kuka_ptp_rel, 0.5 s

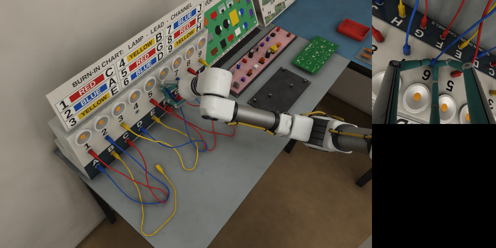R joints 28 29 -30 104 8 -77 -47, 723 -282 155, 72 -11 -69, 17 99 1, 5, tips 0 -14 198, 5 5 196, -2 6 197. Torso joints 452. Base. Camera 266 264 957, 32 -48 -82, -82 -57 1

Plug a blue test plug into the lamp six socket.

PTP_REL {A1 -2.13, A2 1.18, A3 0.63, A4 4.59, A5 -0.21, A6 -2.47, A7 0.73}
GRIP(8.4)
SET_thumb({thumb_x 0.0, thumb_y -34.0, thumb_z 13.6})
SET_index({index_x 33.2, index_y 22.1, index_z 19.1})
SET_middle({middle_x -33.6, middle_y 24.1, middle_z 21.8})
